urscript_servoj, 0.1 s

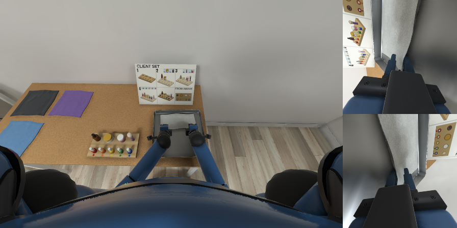R joints -17 -14 105 -15 -48 -68, 491 -131 30, 71 2 -71, 71 2 71, 24. L joints -35 -8 100 -30 -57 -45, 487 44 31, 71 2 -71, -71 -2 -71, 23. Torso joints 715. Base. Head 0 58. Camera 99 0 827, 53 0 -85, 0 -100 0
servoj([-0.3047, -0.2456, 1.8381, -0.2614, -0.8442, -1.1923]) # right
rq_move(191) # right
servoj([-0.6136, -0.1405, 1.7450, -0.5282, -0.9952, -0.7784]) # left
rq_move(191) # left
set_torso([0.715])
set_base([0.000, 0.000, 0.0000])
set_head([0.0002, 1.0113])

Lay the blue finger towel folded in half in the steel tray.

servoj([-0.3142, -0.2773, 1.8830, -0.2672, -0.8586, -1.1845]) # right
servoj([-0.6355, -0.1668, 1.7886, -0.5362, -1.0206, -0.7662]) # left
set_head([-0.0010, 1.0111])
